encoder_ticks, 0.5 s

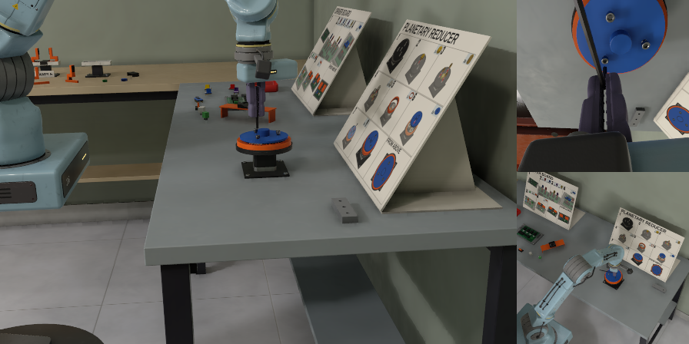R joints 34 35 27 100 -36 57 -121, 556 -142 123, 0 0 -100, 95 30 0, 3. Torso joints 416. Camera 469 -1267 349, 8 95 -29, 100 -9 -2
2440,2449,2352,3189,1643,2699,668,3,416

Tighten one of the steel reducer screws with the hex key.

2508,2472,2451,3189,1560,2723,269,0,416
